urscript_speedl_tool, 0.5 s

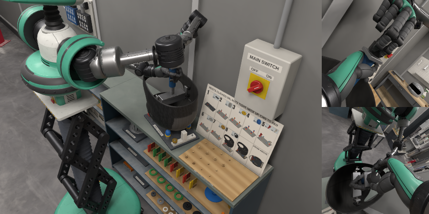R 57 656 1184, 1 100 0, -100 1 6, 31, tips 11 24 124, 25 70 125, 5 69 125, -10 40 60, -21 40 54. L 76 724 1132, 46 7 -89, -87 25 -43, 0, tips 19 -60 119, 23 -66 124, 5 -33 79, -9 -24 88, -20 -36 96. Base. Camera 1095, 0 62 78, 100 0 0

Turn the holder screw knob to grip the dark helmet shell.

speedl(in_tool([0.001, -0.001, -0.001, 0.00, 0.02, 1.96]), a=5) # right
rq_move(213) # right
set_thumb([0.006, 0.002, -0.001]) # right
set_index([0.000, 0.000, 0.000]) # right
set_middle([0.000, 0.000, 0.000]) # right
set_ring([0.000, 0.002, -0.005]) # right
set_little([-0.001, 0.003, -0.006]) # right
speedl(in_tool([0.000, 0.000, 0.000, 0.00, 0.00, 0.00]), a=5) # left
rq_move(255) # left
set_thumb([0.000, 0.000, 0.000]) # left
set_index([0.000, 0.000, 0.000]) # left
set_middle([0.000, 0.000, 0.000]) # left
set_ring([0.000, 0.000, 0.000]) # left
set_little([0.000, 0.000, 0.000]) # left
set_base([0.000, 0.000, 0.000])
